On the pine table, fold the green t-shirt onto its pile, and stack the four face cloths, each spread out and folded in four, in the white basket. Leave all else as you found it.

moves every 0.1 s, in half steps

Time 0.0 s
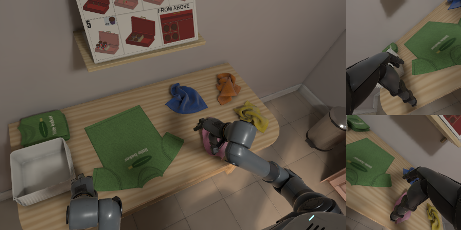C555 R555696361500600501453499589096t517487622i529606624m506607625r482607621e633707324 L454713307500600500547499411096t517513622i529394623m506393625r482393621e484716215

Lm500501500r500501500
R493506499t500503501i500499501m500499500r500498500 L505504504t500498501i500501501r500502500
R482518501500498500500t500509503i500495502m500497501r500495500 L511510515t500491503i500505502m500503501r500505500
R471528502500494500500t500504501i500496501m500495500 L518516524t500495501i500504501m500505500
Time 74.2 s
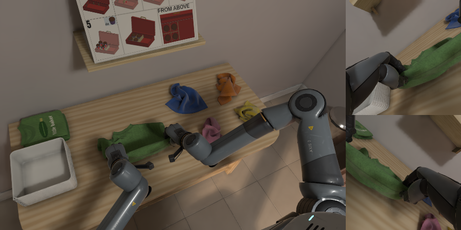C555 R520717367492599514451484586000t516543622i524558625m506560625r487553621e614626351 L473717343493599514546516413000t518458622i525441625m506442625r487448621e457692230

R516530472495498496500 L515528473494500497500e500500479
R516532471495500496500 L516530471494500497500e503504480
R517534470494500497500 L517534470494500497500e504508479
R516532471494500497500 L516532471494500497500
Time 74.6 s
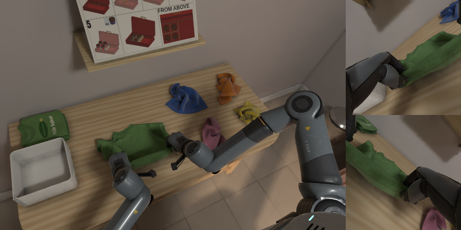C555 R524724361495599510450489586000t516543622i524558625m506560625r487553621e614629352 L477724336495599510546511412000t518458622i525441625m506442624r487448621e457693226

R515528473494500497500 L516528471494500497500
R515526473494500497500r500499500e497508502 L515526473494500497500
R515522473495500498500e496506500 L513524474495500498500
R515520473495500498500 L513522474495500498500
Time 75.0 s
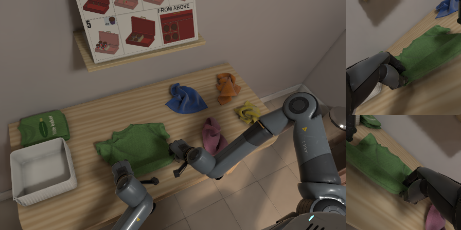C555 R527730355497600506450493586000t516543622i524558625m506560625r487552621e613631352 L480730330497600506546506412000t518458622i525441625m506442624r487448621e458694222

R515518473494500497500 L515520473494500497500
R515516473495500496500 L515518473494500497500
R513518474495500496500 L514516476496500498500
R511518478496500498500 L511516480496500498500
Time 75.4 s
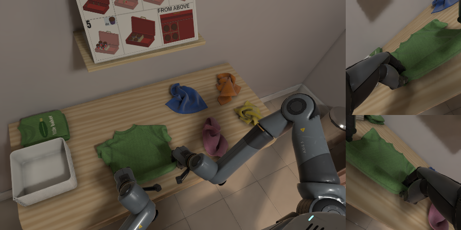C555 R530734349499600502450498587000t516543622i524558625m506560625r487552621e613634353 L483734324499600502546502411000t518458622i525441625m506442624r487448621e459695218

R509518483496500498500 L509518483
R506518490 L506520490497500499500
R502522496 L502522496
R501524502e492514502 L500524500
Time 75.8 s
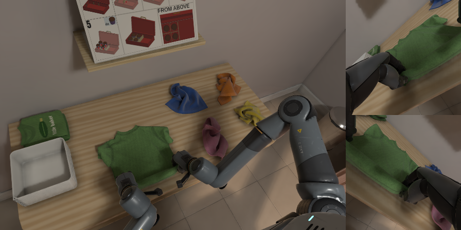C555 R532738347500600500450500587000t516543622i524558625m506560625r487552621e612637353 L484738322500600500546500411000t518458622i525441625m506442624r487448621e460696216

R498526505e489516501 L498526504
R498526504e492518502 L496526505
R498522504e492512502 L498522505
R498516504 L498518504
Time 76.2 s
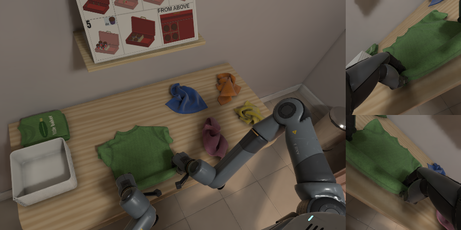C555 R531743348500600500450500587000t516543622i524558624m506560625r487552621e610640354 L484743323500600500546500411000t518458622i525441625m506442624r487448621e461697217

R499508503
R501504502
L500500500
hold
hold
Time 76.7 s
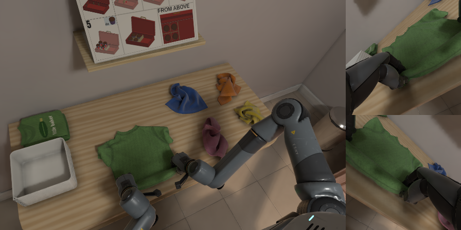C555 R531744348500600500450500587000t516543622i524558624m506560625r487552621e610641354 L484745323500600500546500411000t518458622i525441625m506442624r487448621e461697217

Rt505527486i498481492m500489495r500501500 Lt504472486i498520491m500510495
R501500497t503513495i499489496m500492497r500503500 L502500499t501486495i499512496m500506498r500497500
Rt501496500i500499499m500498499r499507500 L501500497t500503500i500502499m500499499r499493500
R501500497t501493502i500501500m500497500r500505500 L502500496t499505501i500501500m500501500r500495500
R502500496t501487502i501506500m500503500r499508500 L502500496t499511501i500496500m500495500r499492500
